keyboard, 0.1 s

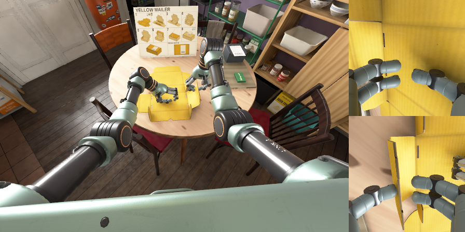R 112 544 522, -14 99 -1, -99 -14 -6, 18, tips 0 -21 130, 12 14 130, -12 14 130. L -5 612 508, 65 76 5, -75 66 -4, 13, tips 0 15 128, 12 -15 131, -12 -16 130. Base. Camera 1395, 0 84 55, 100 0 0

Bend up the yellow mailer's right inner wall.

R> z2 thumb 0 1 -1 L> z14
